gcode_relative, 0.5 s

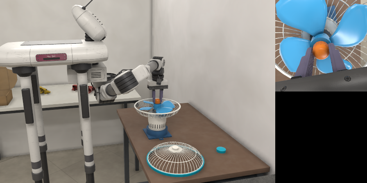R 533 -57 211, 0 0 -100, -100 2 0, 30. Base. Camera 56 -1466 710, 24 93 -29, 97 -25 -1

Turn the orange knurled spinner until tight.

G91 G1 X0.4 Y0.2 Z-0.1 A0.1 B0.0 C-1.3 S45.4
